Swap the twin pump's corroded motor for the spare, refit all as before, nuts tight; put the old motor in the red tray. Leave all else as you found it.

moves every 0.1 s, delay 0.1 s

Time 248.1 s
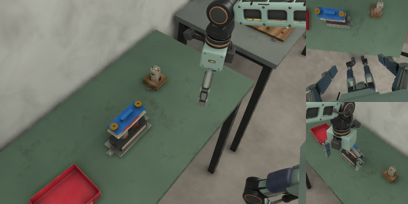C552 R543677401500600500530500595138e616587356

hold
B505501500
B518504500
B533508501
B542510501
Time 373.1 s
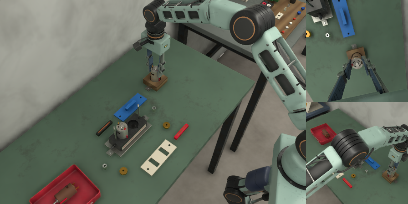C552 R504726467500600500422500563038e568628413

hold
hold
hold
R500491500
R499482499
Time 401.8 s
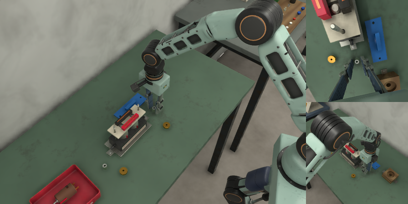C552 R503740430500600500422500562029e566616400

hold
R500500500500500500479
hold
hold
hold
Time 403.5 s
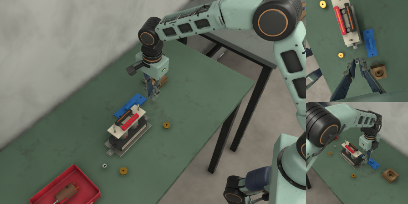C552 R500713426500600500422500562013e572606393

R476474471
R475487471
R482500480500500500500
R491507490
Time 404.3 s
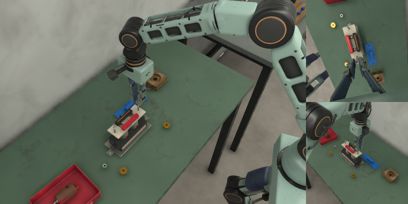C552 R489705412500600500422500562013e567606386

hold
R501505500
R501509500
R500512501
R500514500
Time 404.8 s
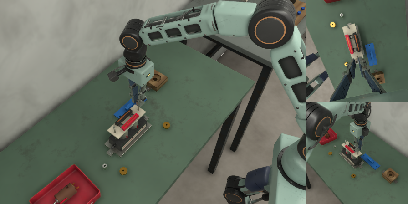C552 R489707412500600500422500562013e567606386

R500517500
R500518500
R500515500
R500510500
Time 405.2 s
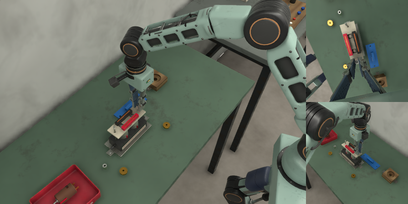C552 R489714412500600500422500562013e565608388

R500504500
hold
hold
R500505500500500500512
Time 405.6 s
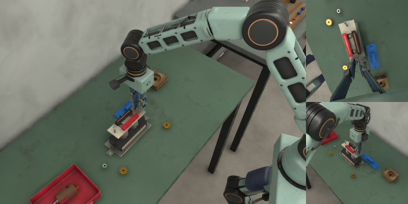C552 R489716412500600500422500562013e565609388

hold
hold
hold
hold
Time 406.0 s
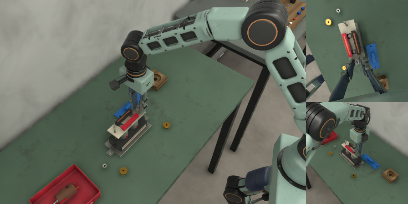C552 R489717412500600500422500562025e565609388

hold
R500497500
R500489500
R497476496
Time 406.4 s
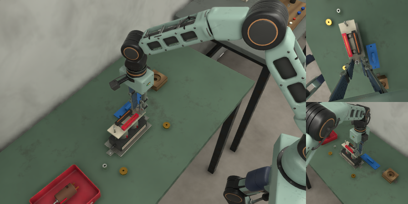C552 R489716412500600500422500562026e565609388

R493466488
R485470475500500500503
R477484463
R471496455
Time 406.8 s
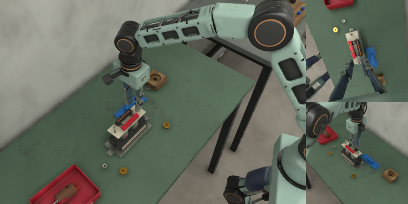C552 R485704405499600500422499563029e566606384

R470503453
R471508454
R471514455
R473522457
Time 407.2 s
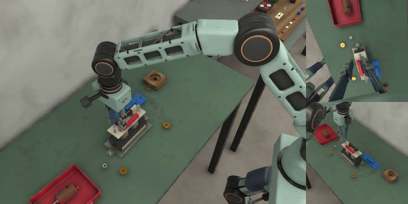C552 R472705384500600500422500563029e557610377

R476532462
R481540470
R487546480
R493543489
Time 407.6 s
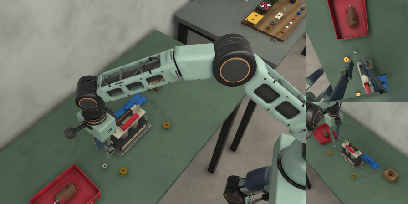C552 R462720369500600500422500563029e546619371

R497530496
R500516499
R501507500
hold
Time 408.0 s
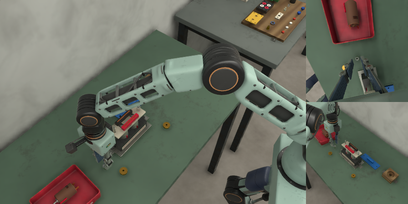C552 R461732367500600500422500563029e541626370

R500500501
hold
hold
hold
R499507500
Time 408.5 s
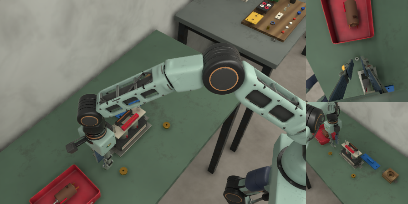C552 R461732367500600500422500563029e541626370

R499515500
R500519500
R500517500
R500510500
